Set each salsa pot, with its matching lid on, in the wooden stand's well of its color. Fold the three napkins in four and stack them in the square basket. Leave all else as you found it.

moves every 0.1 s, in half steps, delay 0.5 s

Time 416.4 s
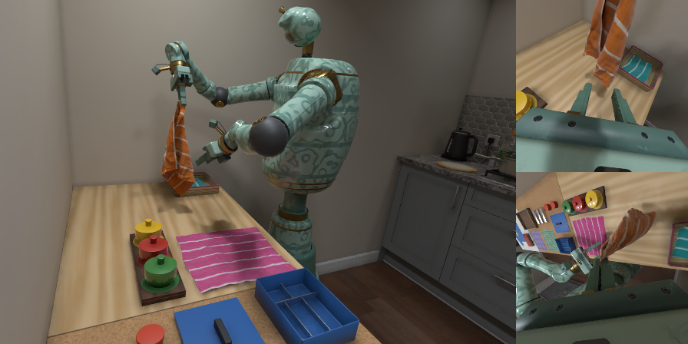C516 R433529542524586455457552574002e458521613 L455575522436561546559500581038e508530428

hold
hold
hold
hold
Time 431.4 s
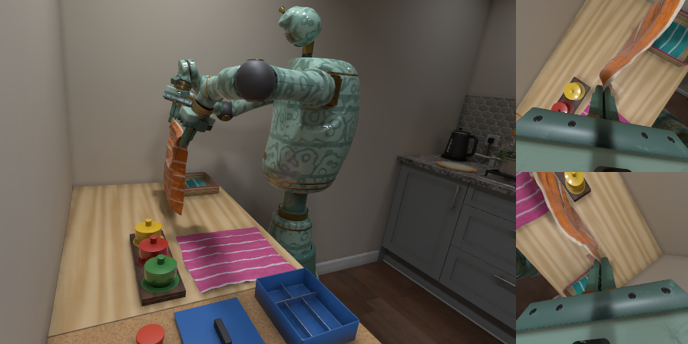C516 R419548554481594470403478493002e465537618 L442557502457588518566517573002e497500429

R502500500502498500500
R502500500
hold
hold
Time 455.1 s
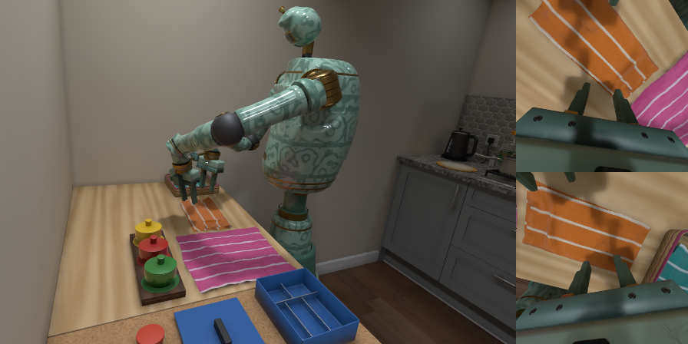C516 R459614552492599491419499558042e498570619 L446614519518597513580493441043e482533462

R529512485495530503500 L494512523504530503500e494502536
R522508489497522504500 L495508517501522504500
R515506494497514504500 L496504512502514502500
R507504497498508502500 L499502508502508500500
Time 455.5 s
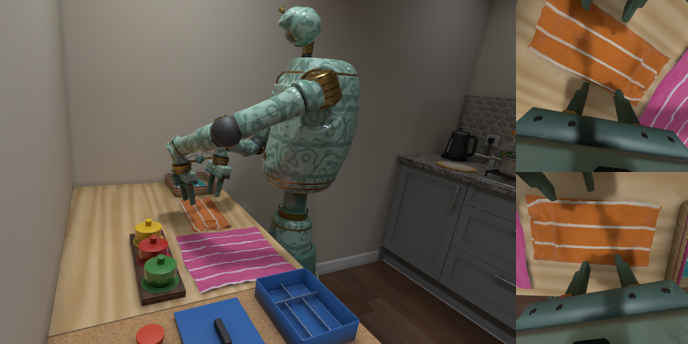C516 R466617548486599490437499578045e506574617 L444617526519598511562497422046e480536471

R502500500500502500500 L500500502
hold
hold
R502510498500500500500 L500508500
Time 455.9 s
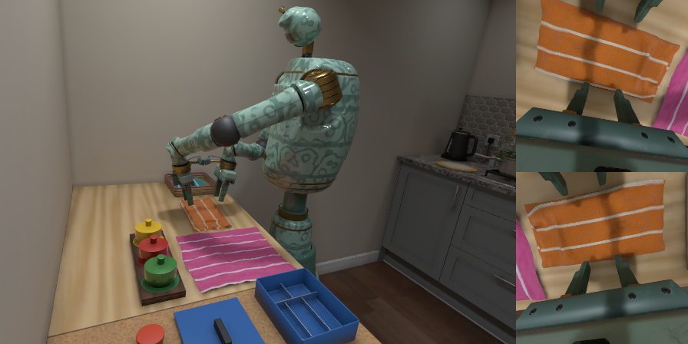C516 R472619545482598491454500589045e514576614 L443620530519598509546500411046e479537478

R500520498500502500500 L498516498500500502500
R500528498498504500500 L496524497500502502500
R501534496498504500500 L494530497500504502500
R502536498 L498530500
R500530498 L500528498
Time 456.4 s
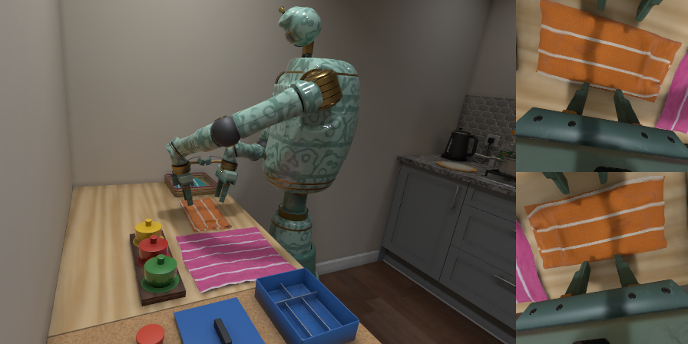C516 R472620545481598491456500590045e515577614 L443620531519598510543500410046e479538479

R500522500 L500520500
R500516500 L500514500
L500506500
hold
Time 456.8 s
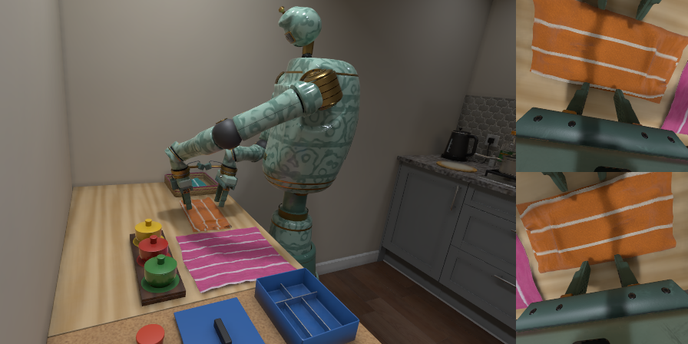C516 R472626545481598491458501591045e515577614 L442625530519598509542500409046e481540482

hold
hold
hold
R502502500
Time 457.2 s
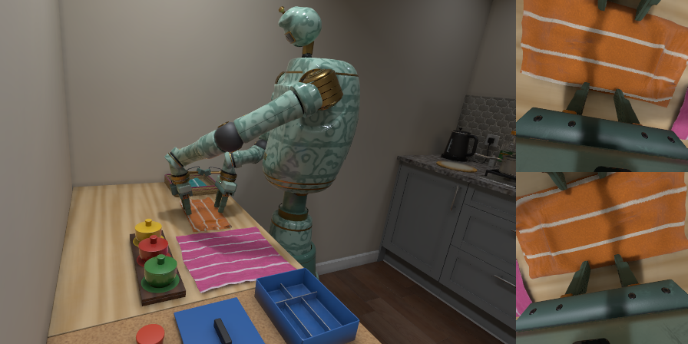C516 R472631544481598491458501591045e515577614 L442630530518598509542500409046e482543485

hold
R500502500
R498502500
R500502498
R500504498
hold
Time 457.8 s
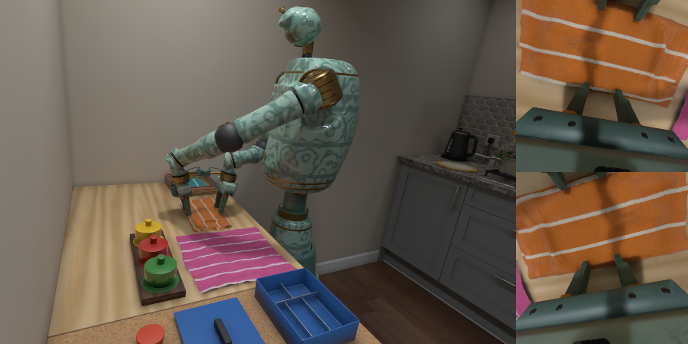C516 R472632544481598491458501591045e515577614 L442630530518598509542501409046e482543485

R500502500
R500502500
R500502500
R500504500
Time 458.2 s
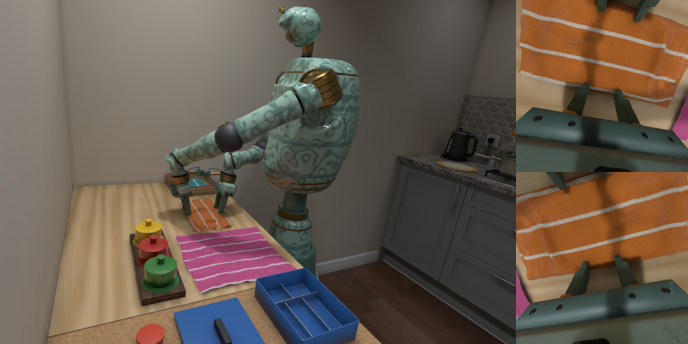C516 R472632544481598491458501591045e514576614 L442630530518598509542501409046e482543485

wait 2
R502502500 L500500500
R504502503
R504504503
R506504503
R508504503
